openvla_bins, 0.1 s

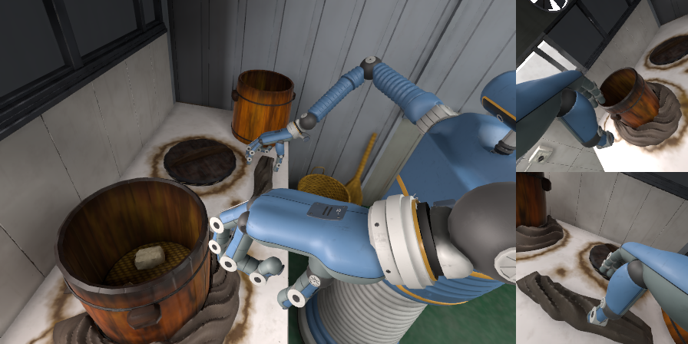R 26 -44 1354, -29 84 45, -95 -29 -8, 120, tips 26 2 198, 42 148 200, 11 148 200, -19 65 107. L 2 161 420, -39 74 56, 78 58 -23, 90, tips 26 -17 198, 41 -132 199, 11 -133 200, -18 -65 107. Camera 981, 13 -75 -65

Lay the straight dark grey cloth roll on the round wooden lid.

132 131 128 129 127 126 200 128 128 128 128 128 128 128 128 128 128 128 128 128 128 128 128 128 128 149 128 128 128 128 128 128 128 128 128 128 128 128
